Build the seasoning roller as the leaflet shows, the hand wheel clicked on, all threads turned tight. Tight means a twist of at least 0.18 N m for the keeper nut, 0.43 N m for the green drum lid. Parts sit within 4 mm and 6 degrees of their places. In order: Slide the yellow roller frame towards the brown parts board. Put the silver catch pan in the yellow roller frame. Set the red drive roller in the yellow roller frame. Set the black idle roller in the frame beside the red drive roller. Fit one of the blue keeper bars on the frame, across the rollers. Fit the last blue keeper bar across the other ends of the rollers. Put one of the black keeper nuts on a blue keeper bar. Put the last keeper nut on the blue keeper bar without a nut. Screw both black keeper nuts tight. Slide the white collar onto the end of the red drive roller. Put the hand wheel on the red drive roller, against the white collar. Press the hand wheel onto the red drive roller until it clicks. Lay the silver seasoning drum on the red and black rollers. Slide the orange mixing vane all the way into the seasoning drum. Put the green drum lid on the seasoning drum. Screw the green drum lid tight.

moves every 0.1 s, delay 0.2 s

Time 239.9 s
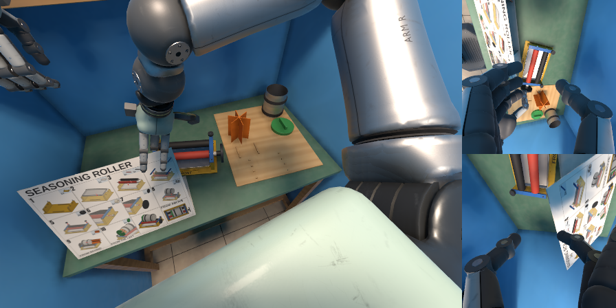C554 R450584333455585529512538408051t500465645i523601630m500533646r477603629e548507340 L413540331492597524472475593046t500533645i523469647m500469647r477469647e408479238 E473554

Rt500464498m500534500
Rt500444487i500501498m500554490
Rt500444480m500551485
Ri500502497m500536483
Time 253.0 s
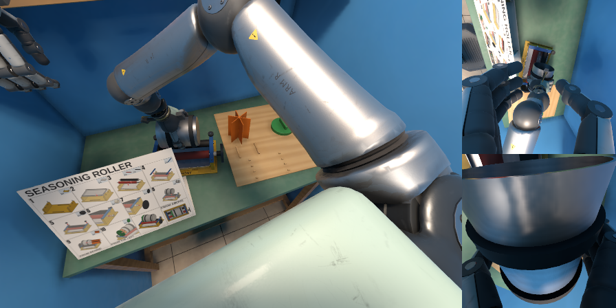C554 R453623372514592536491465593112t500434646i523563647m500563647r477563647e505518328 L413540330492597524472475593046t500533645i523469647m500469647r477469647e408479237 E473554

hold
R503499500
hold
hold
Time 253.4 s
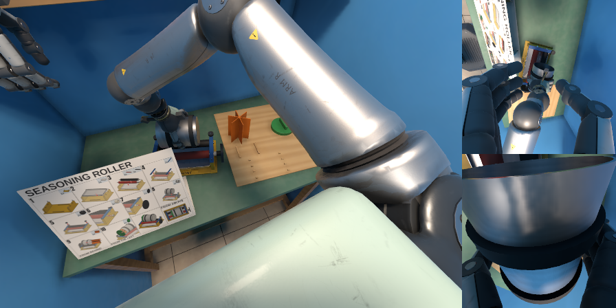C554 R453623372514592536491465593112t500434646i523563647m500563647r477563647e505518328 L413540330492597524472475593046t500533645i523469647m500469647r477469647e408479237 E473554

hold
hold
R500509499t500549498i500470502m500471502
R498519500500501499500
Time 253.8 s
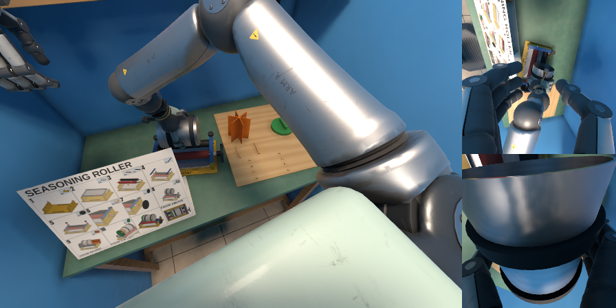C554 R454623372514592536491465593112t500434646i523563647m500563647r477563647e506518328 L413540330492597524472475593046t500533645i523469647m500469647r477469647e408479237 E473554

R499519500
R500513499500500500500
R502511499
R502511498
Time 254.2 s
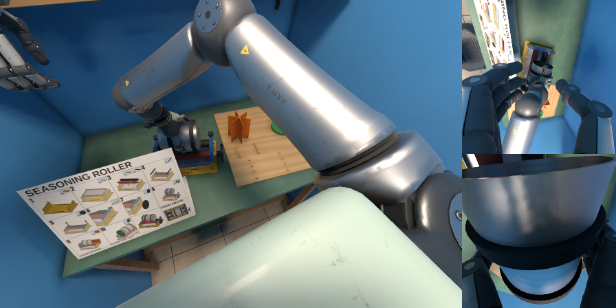C554 R453631372515592536491465593112t500434645i523563647m500563647r477563647e503523328 L413540330492597524472475593046t500533645i523469647m500469647r477469647e408479237 E473554

hold
R501500499
R501499499
hold
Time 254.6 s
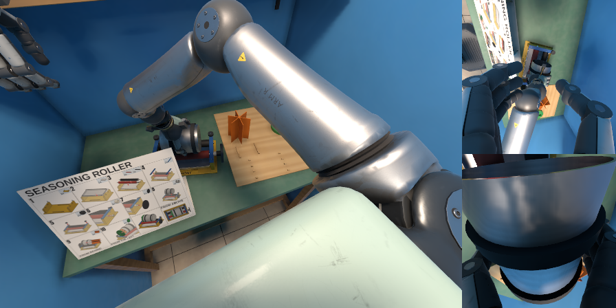C554 R453635372515592536491465593112t500434645i523563647m500563647r477563647e502526329 L413540330492597524472475593046t500533645i523469647m500469647r477469647e408479237 E473554

hold
hold
hold
hold
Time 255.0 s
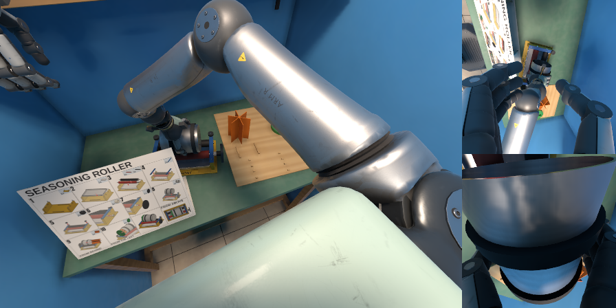C554 R453635372514592536491465593112t500434645i523563647m500563647r477563647e502526329 L413540330492597524472475593046t500533645i523469647m500469647r477469647e408479237 E473554

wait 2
R501500499t500539501i500476502m500476502r500477502
Rt500515503i500491502m500491502r500491502
Rt500499500i500501500m500501500r500501500
hold
